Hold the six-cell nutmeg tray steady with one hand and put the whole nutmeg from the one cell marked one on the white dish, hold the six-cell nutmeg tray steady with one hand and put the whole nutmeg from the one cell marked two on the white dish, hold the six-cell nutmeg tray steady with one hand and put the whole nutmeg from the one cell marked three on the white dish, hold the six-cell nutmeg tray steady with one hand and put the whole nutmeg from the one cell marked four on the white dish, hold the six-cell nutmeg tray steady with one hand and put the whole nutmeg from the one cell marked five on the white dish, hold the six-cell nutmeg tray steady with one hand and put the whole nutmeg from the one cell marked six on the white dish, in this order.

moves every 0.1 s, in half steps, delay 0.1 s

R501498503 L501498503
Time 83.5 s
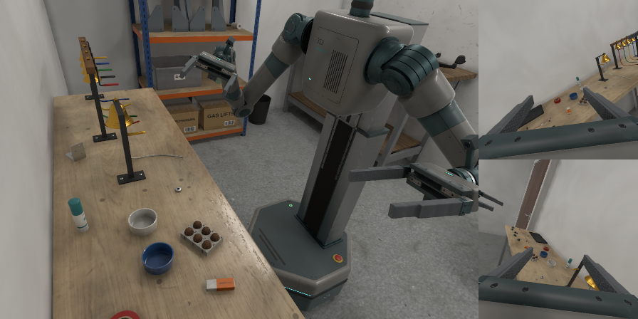C535 R478581459481507402405472517128e514644570 L568584349401507486488525596128e693620404

R501494503 L501494503
R501484503e500486500 L501484503e500486500
R501470503e502472501 L501468503e500470500
R501454503e502454501 L501452503e500454500
R503440504e495444497 L503438504e500444496
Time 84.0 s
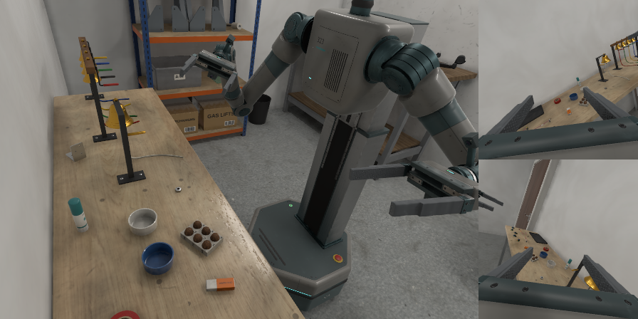C535 R478579459481507402405472517128e513642570 L568582349401507486488525596128e693618404

R503432504e489440494 L501432503e501440494
R501432503e489440494 L501432503e502438492
R501436503e495442497 L501436503e500442496
R502442501e498444499 L501440503e500444500
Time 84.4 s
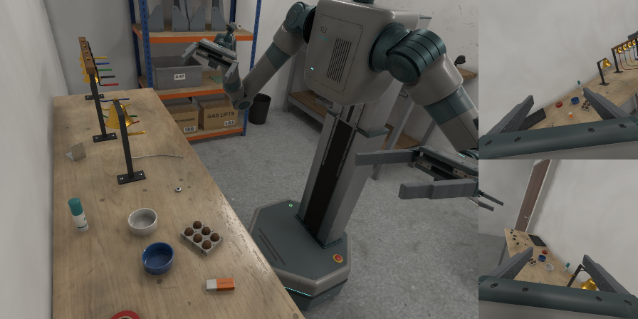C535 R478569459481507402405472517128e512633569 L568572349401507486488525596128e693609403

R501444503e502444501 L503442504e499446502
R501444503e504446502 L501444503e499446502
R501444503e502444501 L501444503e499444502
R501442503e500444500 L501442503e500442500
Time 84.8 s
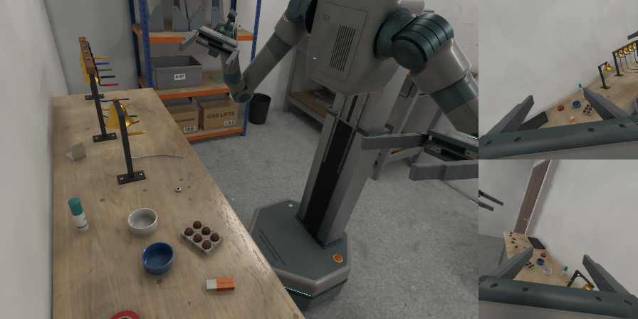C535 R478559459481507402405472517128e512624569 L568562349401507486488525596128e693599403

R501442503e500444500 L501442503e500444500
R501444503e502444501 L503442504e500444500
R503450504e509448505 L501450503e498448504
R503462504e515456506 L501462503e498458508
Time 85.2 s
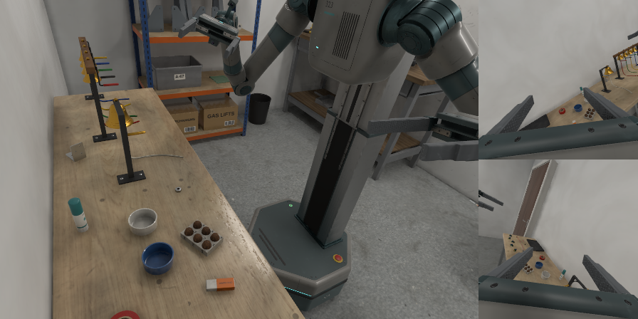C535 R478550459481507402405472517128e512615569 L568553349401507486488525596128e693590403

Re511474504 L501478503
hold
hold
hold
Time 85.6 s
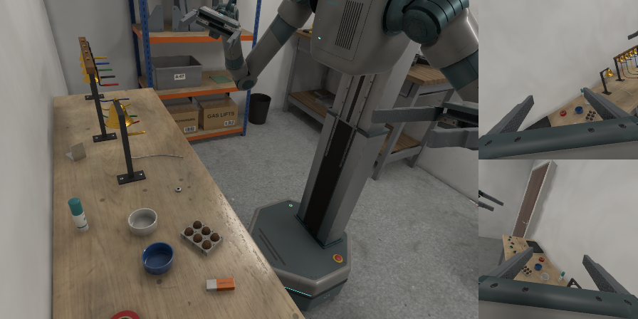C535 R478546460481507402405472517128e514609570 L568549350401507486488525596128e693585404

R502504496496500503482 L496500503501500498460
R503516490493502505500 L491508504500500496460
R504534477485502510500 L478518506502500492460
R505548462478504515500 L467528507503500490472
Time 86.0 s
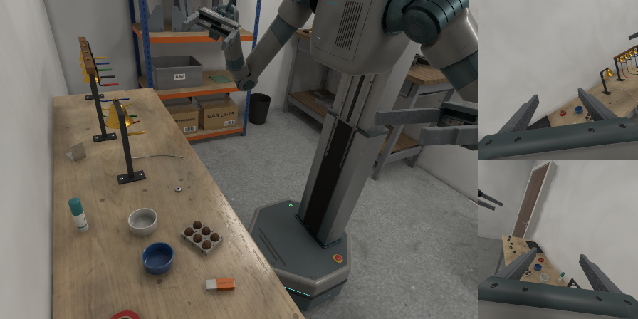C535 R478547459480506402406472517110e516610569 L567549349401508486488524596088e693584404

R506560447473506520500 L454536509504500489500
R511564433471508523500 L445544509505498487500
R516566424472510521500 L437552511506498485500
R521566420473510520500 L434556512507498483500
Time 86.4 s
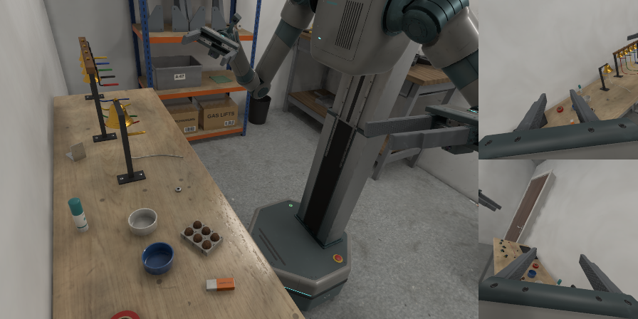C535 R479555450478491403409465523110e532618567 L560555350402514486490523597060e692582398

R523568417476510514500 L432556511508500481500
R525572413478510511500 L432556513506500481500
R526576411480508503500e483496493 L432558511506500481500e438520450
R524584410484506496500e430482507 L434558512506498481500e419548469
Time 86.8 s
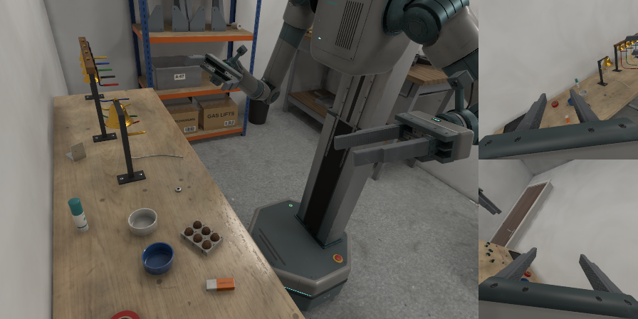C535 R483567436475475407414461534110e542621562 L549565351404524487491520598060e686582389

R517598414489504487500e385466510 L435558510508498481500e400570487
R508610418493500480500e373460495 L434560512508498481500e385584499
R498616424497496469500e396466473 L434562512508500481500e376586510
R491612429499492461500e431478455 L434562512506500481500e370582518
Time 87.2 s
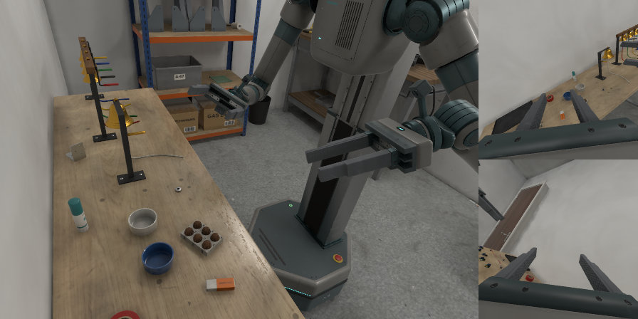C535 R486581421471468410413468539110e528617563 L538575352407534487492517598060e671592386

R492600432500490454500 L436562513506500481500e366578525
R494590435501490453500 L439564512506498481500e364572533
R500584436504490452500 L438564514508498481500e362566541
R506582435506492451500 L437564511509500480500e361556545
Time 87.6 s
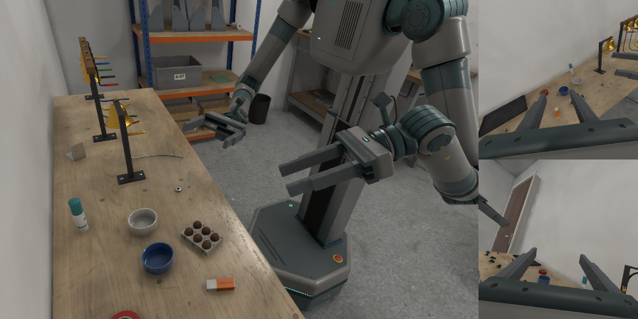C535 R485599409468475409407490535110e519614555 L527586354411544488494514599060e650605390

R514578432507496454500 L436566513509500480500e373542540
R522574430510500457500e585530419 L439566512506500481500e379534541
R527568433514504466500e561520426 L441566511506498481500e400524532
R526558439515506476500e522504435 L446562511505498482500
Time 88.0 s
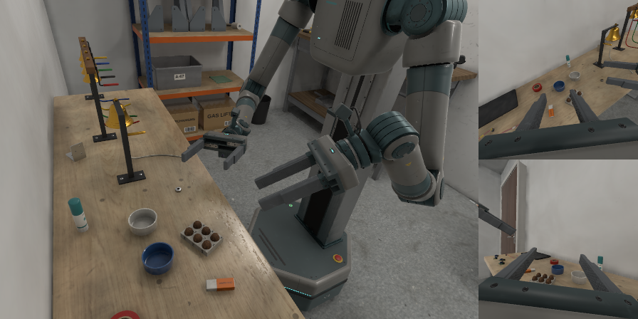C535 R486612398466486407406514532110e526617544 L517597355416554490495510599060e630613396

R523556444520510484500 L447562510505498482500
R521556445525514488500 L444566511505500482500e422508521
R519558449533516490500 L441568511508500481500e414508528
R520560451540518494500 L440568510508500481500
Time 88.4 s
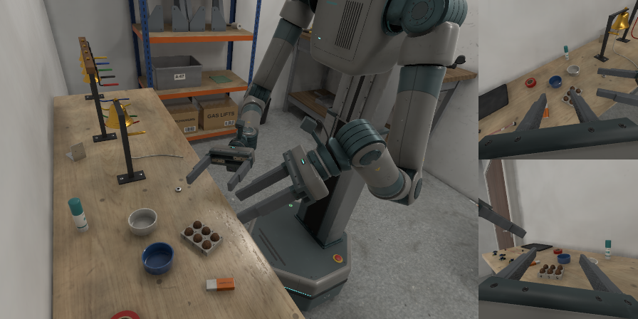C535 R491621388461499408410521538110e527617534 L508608356422562492495507600060e617615400

R520554459544518494500 L444566511508498481500
R524550465548516496500 L447562510505498482500
R523538474548516496500 L454556509506498485500
R524526481545514497500 L459548509504498489500
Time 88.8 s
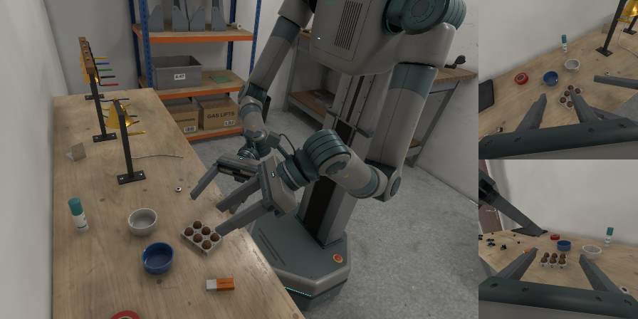C535 R493630380452520415415513551110e522612522 L498619357429570495495502600060e605616403

R523516487539512496500 L468538508503500490500
R519508494529508497500 L478524506502500492500
R514502499520504497500 L488514505
R508498502510502499500
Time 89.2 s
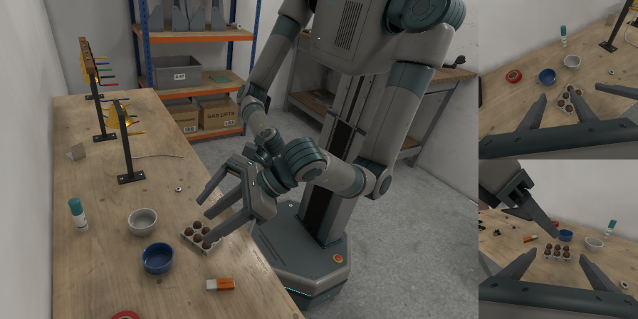C535 R497634377446539425419502559110e521609512 L492627358434575496495500600060e599615403

hold
hold
hold
hold
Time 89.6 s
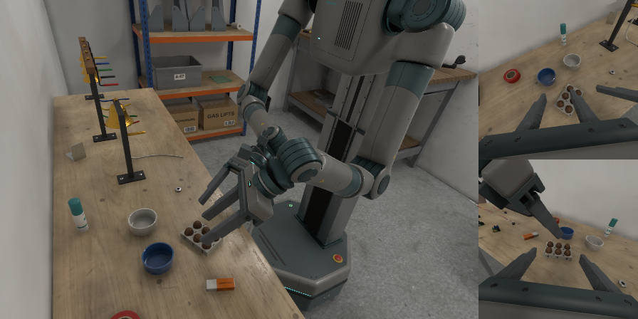C535 R498634377446542427420500560110e521608510 L491627358434575496495500600060e598615403

hold
R501496503 L501496503
R500494504 L503494504
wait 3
R499500502500500500497 L501500503500500500470
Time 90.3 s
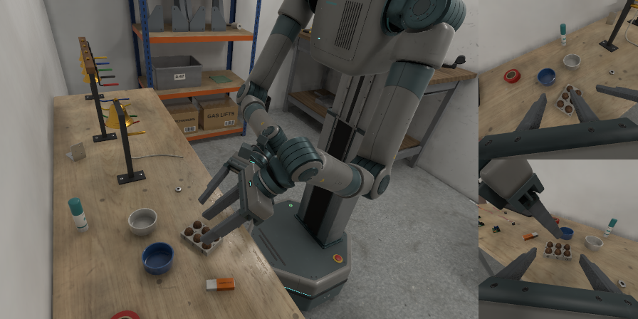C535 R498634377446542427420500560110e521608510 L491627358434575496495500600060e598615403

R494512494498500499497 L499510502
R487526486 L498522504
R481538476 L498528504
R478542470 L498528504
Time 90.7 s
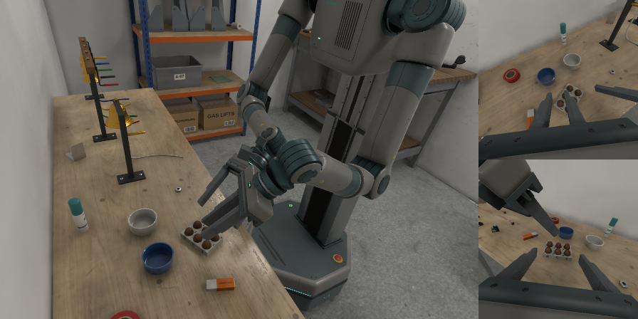C535 R497636376446542427420500560107e521608509 L491629358434575497495500600030e599615404

R480534473 L499518502
R485522482 L499510502
R493510492
hold
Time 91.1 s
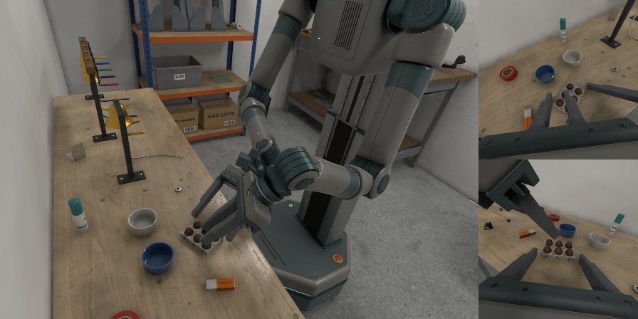C535 R493642371446542427420500560107e522606505 L491633358434575497495500600030e599616405

hold
R501498503500500500476
hold
hold
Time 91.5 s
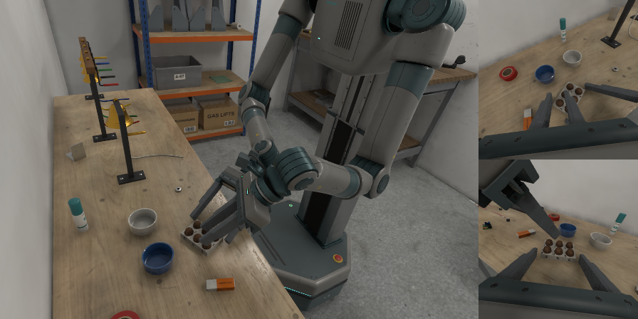C535 R493643371446542427420501560105e522606505 L490633358434575496495500600030e599616405

hold
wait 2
R501498503500500500490
hold
hold
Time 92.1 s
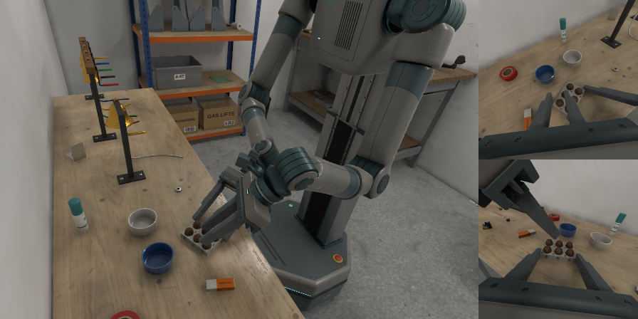C535 R493643371446542427420500560089e522606505 L490633358434575496495500600030e599616405

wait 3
L501514503
R501500503 L502528501500498500500
L503540504
L503538504e509504505
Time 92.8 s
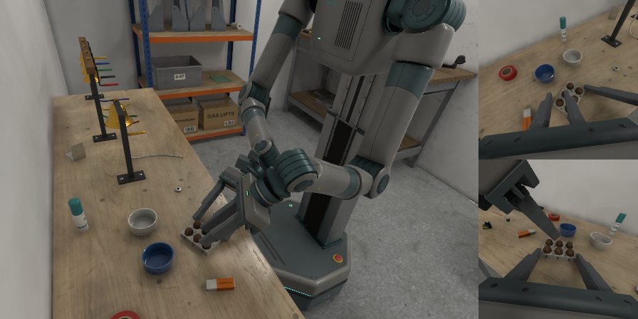C535 R493643371446542427420500560089e522606504 L490635358434575496495500600030e599616406

R501502503 L501526503
hold
hold
hold
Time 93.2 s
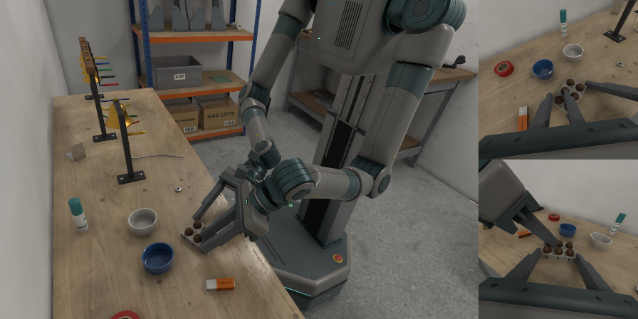C535 R493643371446542427420500560089e522606504 L491640358434575496494500600030e601617407

hold
L501498503500500500485
hold
hold
hold
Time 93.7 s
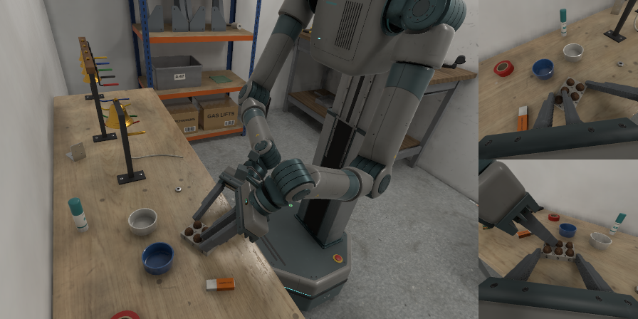C535 R493643371446542427420500560089e522606504 L491640358434575496494500600021e601617407

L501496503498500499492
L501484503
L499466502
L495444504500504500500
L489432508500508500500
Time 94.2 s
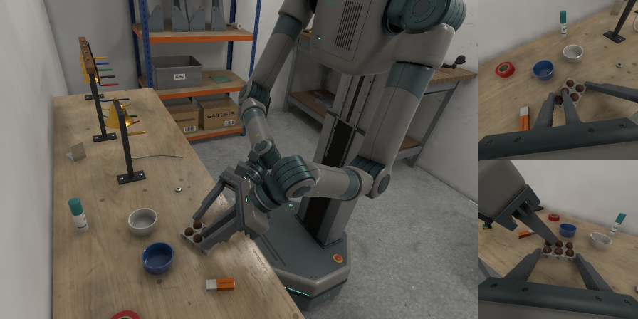C535 R493643371446542427420500560089e522606504 L491637358435576496494500600020e601616407

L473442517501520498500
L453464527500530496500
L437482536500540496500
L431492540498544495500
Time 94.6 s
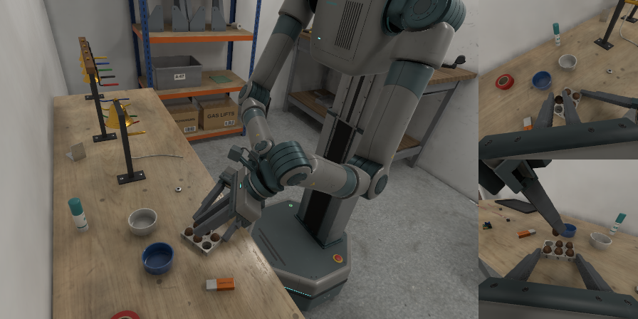C535 R493643371446542427420500560089e522606504 L485629361436576503505500600020e595613401

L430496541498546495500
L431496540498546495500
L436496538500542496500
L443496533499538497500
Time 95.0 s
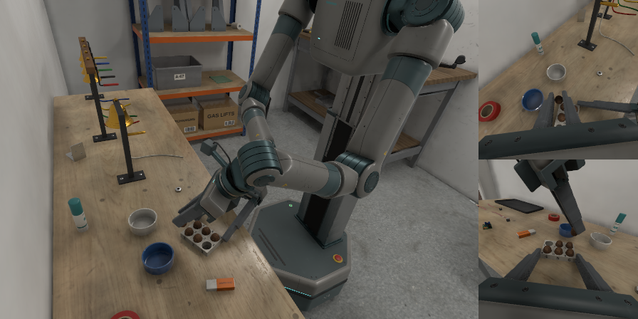C535 R493643371446542427420500560089e522606504 L474629367441579519530500595020e584607395

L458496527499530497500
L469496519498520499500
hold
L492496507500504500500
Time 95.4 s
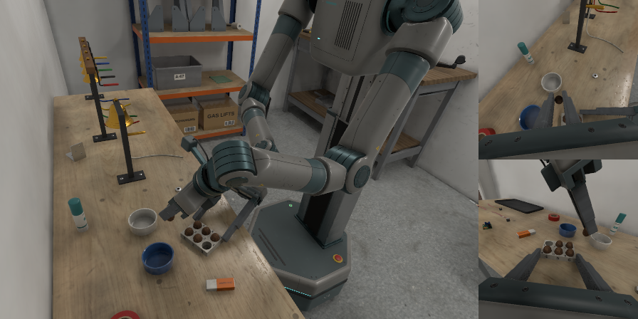C535 R493643371446542427420500560089e522606505 L467629371446579528545500589020e575601391

L500498504500502500500
hold
L501498503
hold
L490498501
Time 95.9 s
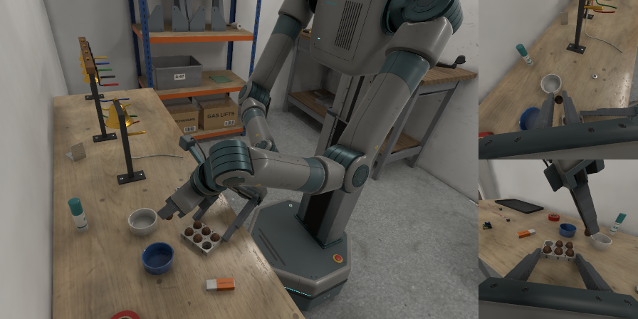C535 R493643371446542427420500560089e522606505 L466629371446579528547500588020e574600391

L472500501
L443502501
L411504500
L402514499
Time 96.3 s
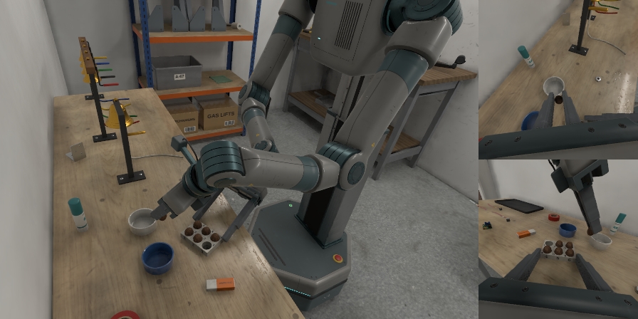C535 R493643371446542427420500560089e522606505 L460629371446579529547500588020e571598391

L417528498
L446536498
L475534500
L490522501499500502510
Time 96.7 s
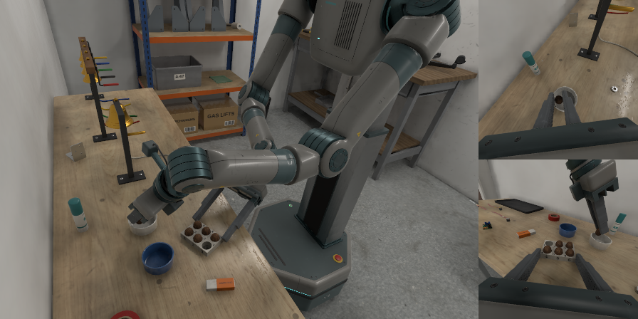C535 R493643371446542427420500560089e523606504 L448634370447579529547499588020e559590391

L498510504499500502507
hold
hold
hold
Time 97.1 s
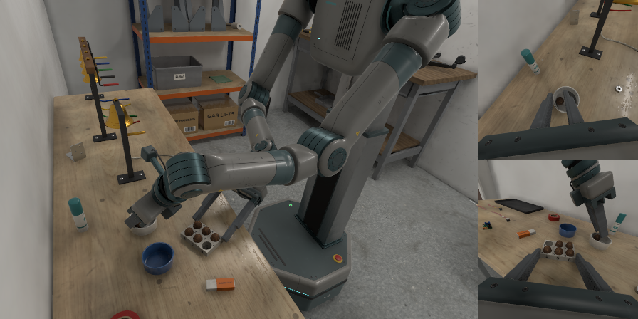C535 R493643371446542427420500560089e522606505 L447636370446579529547500588027e558589392

hold
hold
L502482501
L506464501500498500500e503494490
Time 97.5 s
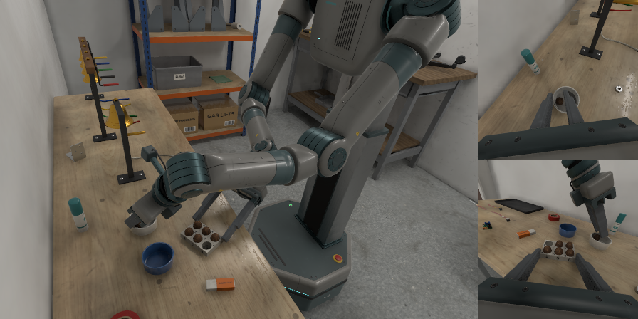C535 R493643371446542427420500560089e522606505 L447636370446579529547500588027e558590392

L530454496500488500500e532518492
L560458490501476503503
L591474484501464503500
L610486478502454505500
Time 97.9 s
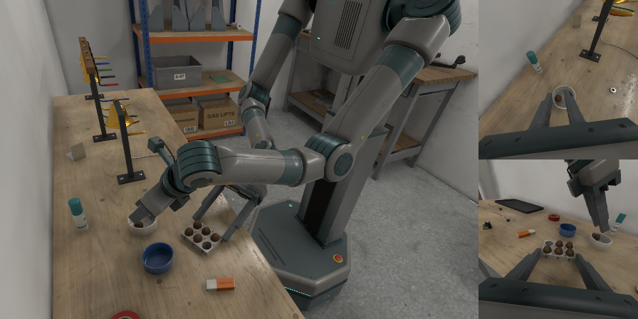C535 R493643371446542427420500560089e523606504 L452630369444579524540500592030e562592391

L619494478502450505500
L622500477502450505500
L617500477502452505500
L605504480502458505500e580556562
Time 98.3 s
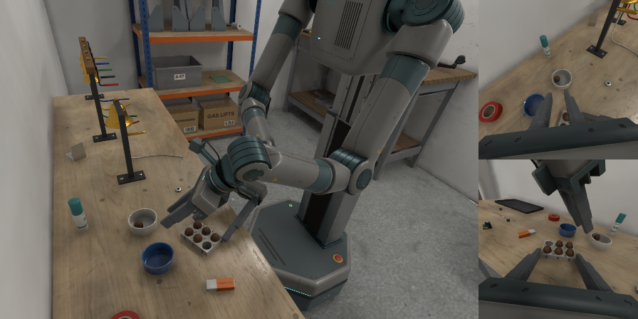C535 R493643371446542427420500560089e522606504 L471629366437577508514501599030e581606397

L581514485501466503500e549544568
L555528491501478503500e529532559
L530540496500486500500
L514546499
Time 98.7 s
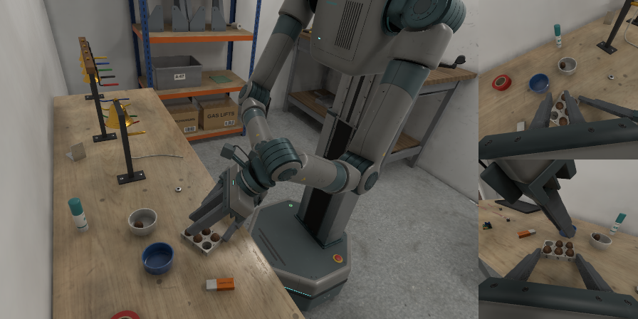C535 R493643371446542427420500560089e522606504 L484632363434575497496500600030e592615407

L504542500
L504538502
L502524501
L501512503
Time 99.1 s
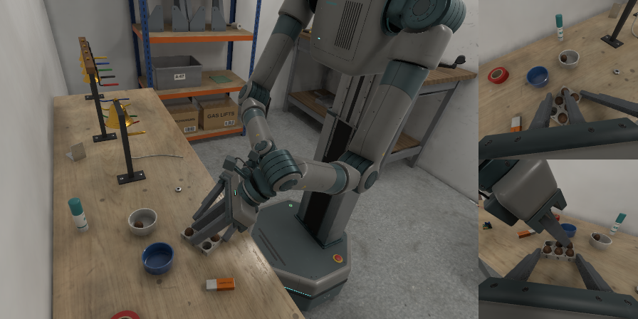C535 R493643371446542427420500560089e522606504 L485639363435576496494500600030e594617411

hold
hold
L501498503
hold
L501498503500500500485
